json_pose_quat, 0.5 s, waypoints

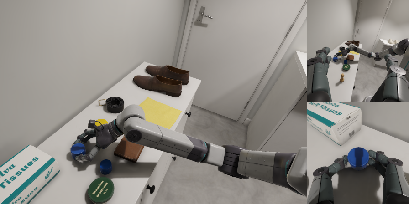R 716 -226 26, 62 52 -59, 64 -77 0, 44, tips 0 -30 145, 12 31 146, -12 31 146. L 475 122 354, 13 -99 -7, -98 -13 15, 126, tips 0 75 145, 12 -74 147, -12 -74 147. Camera 363 48 603, 27 -73 -63, -90 -43 11
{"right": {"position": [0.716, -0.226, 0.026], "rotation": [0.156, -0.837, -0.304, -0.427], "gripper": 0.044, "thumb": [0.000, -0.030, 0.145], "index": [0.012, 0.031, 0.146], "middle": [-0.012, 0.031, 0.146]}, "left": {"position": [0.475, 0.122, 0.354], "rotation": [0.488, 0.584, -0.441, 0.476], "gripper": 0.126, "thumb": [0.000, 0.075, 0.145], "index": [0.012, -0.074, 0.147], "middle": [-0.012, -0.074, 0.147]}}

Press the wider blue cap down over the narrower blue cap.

{"right": {"position": [0.714, -0.226, 0.043], "rotation": [0.159, -0.836, -0.308, -0.426], "gripper": 0.028, "thumb": [0.000, -0.014, 0.141], "index": [0.012, 0.018, 0.143], "middle": [-0.012, 0.017, 0.143]}, "left": {"rotation": [0.488, 0.584, -0.442, 0.476]}}
